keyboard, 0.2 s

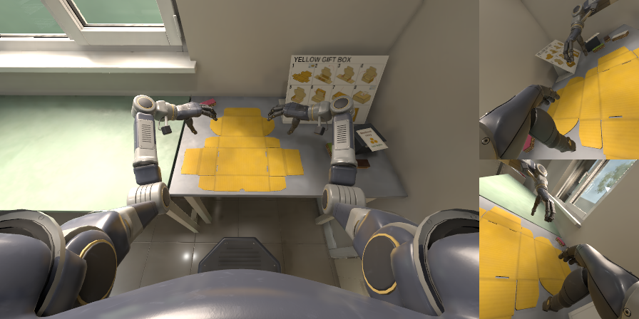R 172 535 505, -33 93 17, -82 -37 44, 91, tips 15 -6 124, 21 99 125, 4 101 125, -12 101 122, -28 101 104. L -150 535 507, 33 93 17, -82 37 -43, 91, tips 15 6 124, 21 -99 125, 4 -101 125, -12 -101 122, -28 -101 104. Base. Head 0 58. Camera 645, 0 85 53, 100 0 0

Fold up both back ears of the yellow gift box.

R> f15 x23 thumb 0 8 0 index 0 -8 0 middle 0 -7 0 ring 0 -7 0 little 1 -5 2 L> f15 x23 thumb 0 -8 0 index 0 8 0 middle 0 7 0 ring 0 7 0 little 1 5 2
